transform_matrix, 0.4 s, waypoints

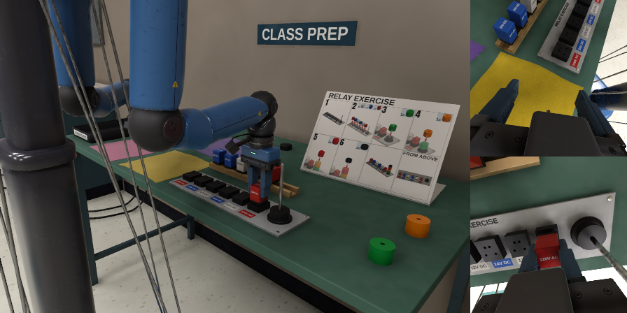R 341 -189 62, 0 0 -100, 0 -100 0, 33. L 333 243 107, 17 -65 -74, -97 -26 0, 94. Base. Camera -299 -753 436, 66 68 -31, 72 -70 1
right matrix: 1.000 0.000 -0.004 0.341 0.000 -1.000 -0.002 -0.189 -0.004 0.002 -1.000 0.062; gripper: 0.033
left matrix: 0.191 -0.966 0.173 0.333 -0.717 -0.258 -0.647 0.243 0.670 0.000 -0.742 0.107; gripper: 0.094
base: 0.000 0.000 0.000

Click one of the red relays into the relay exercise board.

right matrix: 1.000 0.000 0.000 0.341 0.000 -1.000 0.000 -0.189 0.000 0.000 -1.000 0.061; gripper: 0.046
left matrix: 0.204 -0.963 0.179 0.333 -0.717 -0.271 -0.642 0.243 0.666 0.003 -0.746 0.106
base: 0.000 -0.001 0.000
